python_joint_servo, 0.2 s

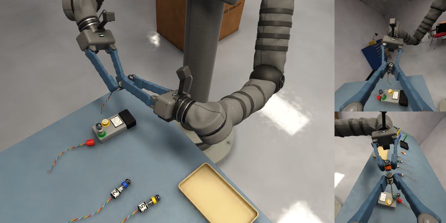R joints 36 23 -36 112 -142 76 110, 552 41 187, 36 79 -50, 86 -7 50, 18. L joints 29 20 -8 88 -107 104 52, 541 82 213, -3 -100 -9, -87 7 -49, 17. Camera 915 471 786, -49 -35 -80, -58 81 0
right.servo_j([0.623, 0.398, -0.633, 1.955, -2.480, 1.333, 1.913])
right.gripper.move(0.018)
left.servo_j([0.499, 0.344, -0.143, 1.543, -1.869, 1.823, 0.909])
left.gripper.move(0.017)

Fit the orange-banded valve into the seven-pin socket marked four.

right.servo_j([0.624, 0.392, -0.633, 1.960, -2.476, 1.331, 1.915])
right.gripper.move(0.000)
left.servo_j([0.499, 0.335, -0.152, 1.535, -1.879, 1.811, 0.908])
left.gripper.move(0.000)
